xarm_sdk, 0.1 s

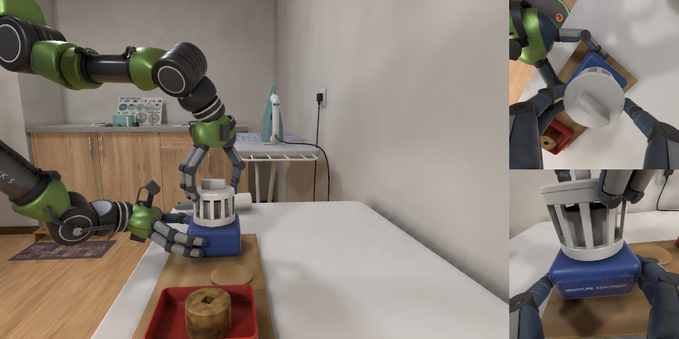R 506 -33 781, 93 -24 -30, -25 -97 0, 99, tips 0 -57 146, 12 59 147, -12 59 147. L 537 -41 875, -5 -1 -100, 94 34 -4, 76, tips 0 47 145, 12 -46 147, -12 -46 147. Base. Camera 428 -627 1028, 31 93 -19, 95 -32 0
right.set_servo_cartesian([506.4, -32.5, 781.2, 179.4, -72.8, -13.7])
right.set_gripper_position(668)
right.move_thumb(0.0, -57.2, 145.7)
right.move_index(11.5, 59.0, 147.0)
right.move_middle(-11.5, 59.0, 147.2)
left.set_servo_cartesian([536.8, -41.1, 875.1, -177.4, -0.6, 109.6])
left.set_gripper_position(510)
left.move_thumb(0.0, 47.0, 145.1)
left.move_index(11.5, -45.8, 146.5)
left.move_middle(-11.5, -45.8, 146.6)
base.move(0.0, 0.0, 0.0)

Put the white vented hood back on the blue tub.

right.set_servo_cartesian([506.4, -32.6, 781.3, 179.5, -72.8, -13.9])
right.set_gripper_position(567)
right.move_thumb(0.0, -31.1, 145.8)
right.move_index(11.5, 36.2, 148.0)
right.move_middle(-11.5, 38.3, 148.3)
left.set_servo_cartesian([536.8, -40.6, 875.4, -177.9, 0.3, 83.7])
left.set_gripper_position(413)
left.move_thumb(0.0, 19.4, 141.2)
left.move_index(11.5, -26.5, 144.6)
left.move_middle(-11.5, -26.4, 144.7)
base.move(-0.1, 0.0, 0.0)
